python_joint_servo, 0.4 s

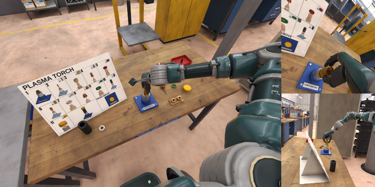R joints 92 66 -114 121 39 -60 83, 504 -235 136, 0 0 -100, 99 -16 0, 26, tips 14 25 125, 25 65 125, 7 68 126, -10 43 56, -22 42 51. Torso joints 765. Base. Head -24 53. Camera 122 -34 659, 55 -24 -80, -40 -92 0
arm.servo_j([1.601, 1.157, -1.990, 2.113, 0.681, -1.052, 1.442])
arm.gripper.move(0.026)
arm.move_thumb(0.014, 0.025, 0.125)
arm.move_index(0.025, 0.065, 0.125)
arm.move_middle(0.007, 0.068, 0.126)
arm.move_ring(-0.010, 0.043, 0.056)
arm.move_little(-0.022, 0.042, 0.051)
torso.move(0.765)
base.move(0.000, 0.000, 0.000)
head.move(-0.413, 0.918)

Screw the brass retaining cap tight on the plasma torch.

arm.servo_j([1.604, 1.159, -1.992, 2.111, 0.688, -1.046, 1.422])
arm.gripper.move(0.039)
arm.move_thumb(0.014, 0.017, 0.124)
arm.move_index(0.024, 0.075, 0.125)
arm.move_middle(0.007, 0.076, 0.126)
arm.move_ring(-0.010, 0.042, 0.058)
arm.move_little(-0.021, 0.042, 0.051)
